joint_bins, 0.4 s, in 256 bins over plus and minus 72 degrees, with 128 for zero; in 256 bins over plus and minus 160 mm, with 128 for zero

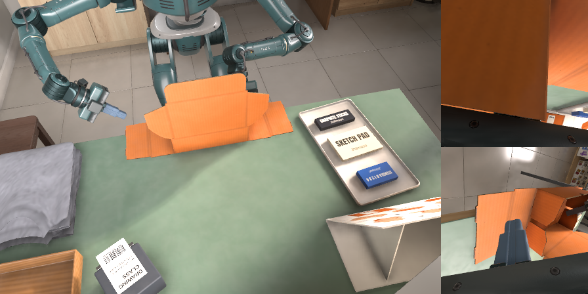R joints 76 70 -86 93 130 -66 -14, 458 -268 819, 3 72 -70, -40 65 65, 0. L joints 48 33 -62 113 21 -86 63, 527 120 774, 67 0 -74, 0 100 0, 2. Torso joints 265. Base. Camera 1289 -56 1617, -62 7 -78, 18 98 -5

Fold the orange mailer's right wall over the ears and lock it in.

100 138 129 119 168 148 114 1 128 128 128 128 128 128 128 0 128 128 128 128
